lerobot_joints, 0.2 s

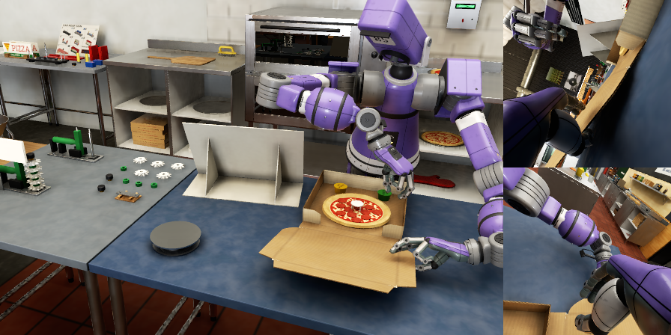R joints 125 43 -104 126 76 -47 34, 404 -10 997, -7 1 -100, 54 84 -3, 26, tips 15 26 124, 24 67 125, 7 67 125, -10 40 66. L joints 68 21 -38 50 117 -76 -129, 569 39 854, 33 -66 -67, 43 74 -51, 47, tips 18 -52 118, 22 -113 121, 4 -115 124, -10 -40 66. Torso joints 442. Base. Camera 1591 -199 1570, -90 -17 -41, -20 98 1
{"right_j1.pos": 124.9, "right_j2.pos": 43.0, "right_j3.pos": -104.0, "right_j4.pos": 126.4, "right_j5.pos": 76.1, "right_j6.pos": -47.4, "right_j7.pos": 33.8, "right_grip.pos": 27, "right_thumb_x.pos": 14.6, "right_thumb_y.pos": 26.2, "right_thumb_z.pos": 124.0, "right_index_x.pos": 23.5, "right_index_y.pos": 66.8, "right_index_z.pos": 125.3, "right_middle_x.pos": 6.6, "right_middle_y.pos": 66.9, "right_middle_z.pos": 125.1, "right_ring_x.pos": -9.8, "right_ring_y.pos": 40.4, "right_ring_z.pos": 65.6, "left_j1.pos": 68.1, "left_j2.pos": 20.5, "left_j3.pos": -38.0, "left_j4.pos": 49.6, "left_j5.pos": 117.4, "left_j6.pos": -75.7, "left_j7.pos": -128.9, "left_grip.pos": 48, "left_thumb_x.pos": 18.4, "left_thumb_y.pos": -52.3, "left_thumb_z.pos": 117.6, "left_index_x.pos": 22.2, "left_index_y.pos": -113.2, "left_index_z.pos": 121.2, "left_middle_x.pos": 3.9, "left_middle_y.pos": -114.5, "left_middle_z.pos": 124.3, "left_ring_x.pos": -10.1, "left_ring_y.pos": -40.1, "left_ring_z.pos": 66.3, "t1.pos": 442.0, "forward.pos": 0.0, "left.pos": 0.0, "turn_left.pos": 0.0}

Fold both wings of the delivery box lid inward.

{"right_j1.pos": 130.1, "right_j2.pos": 46.1, "right_j3.pos": -103.2, "right_j4.pos": 124.1, "right_j5.pos": 79.4, "right_j6.pos": -52.7, "right_j7.pos": 41.4, "right_grip.pos": 27, "right_thumb_x.pos": 14.6, "right_thumb_y.pos": 26.3, "right_thumb_z.pos": 124.0, "right_index_x.pos": 23.4, "right_index_y.pos": 67.3, "right_index_z.pos": 125.0, "right_middle_x.pos": 6.6, "right_middle_y.pos": 66.3, "right_middle_z.pos": 125.0, "right_ring_x.pos": -9.8, "right_ring_y.pos": 40.8, "right_ring_z.pos": 65.3, "left_j1.pos": 68.0, "left_j2.pos": 20.5, "left_j3.pos": -38.0, "left_j4.pos": 49.4, "left_j5.pos": 117.4, "left_j6.pos": -75.7, "left_j7.pos": -129.0, "left_grip.pos": 46, "left_thumb_x.pos": 19.0, "left_thumb_y.pos": -54.7, "left_thumb_z.pos": 116.5, "left_index_x.pos": 22.2, "left_index_y.pos": -113.3, "left_index_z.pos": 121.2, "left_middle_x.pos": 4.0, "left_middle_y.pos": -114.5, "left_middle_z.pos": 124.5, "left_ring_x.pos": -9.4, "left_ring_y.pos": -40.1, "left_ring_z.pos": 65.9, "t1.pos": 443.0, "forward.pos": -0.1, "left.pos": -0.1, "turn_left.pos": 0.0}
